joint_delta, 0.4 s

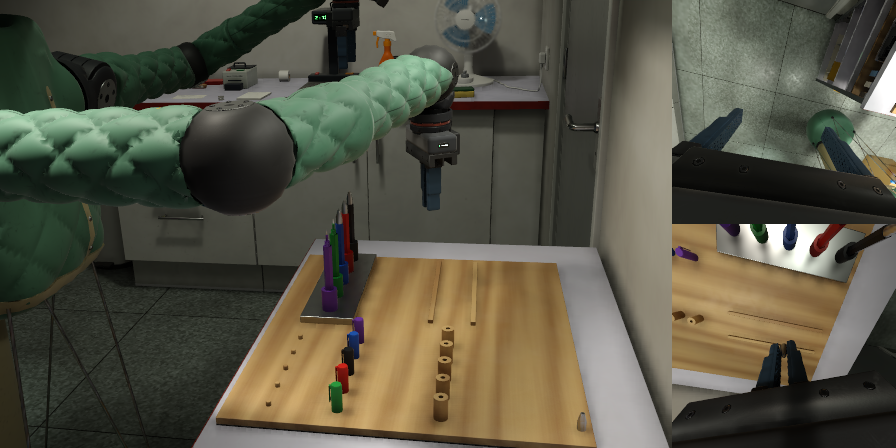R joints 94 19 -90 94 -87 91 -130, 771 96 167, 1 0 -100, -41 91 0, 10. L joints -13 85 40 108 94 -117 17, 538 692 320, 0 0 -100, 0 -100 0, 110. Torso joints 600. Base. Camera 842 -1095 555, -18 92 -34, 98 18 -4

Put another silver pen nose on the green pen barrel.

R514577529664533524446490 L499501499499499501499500 B500500500
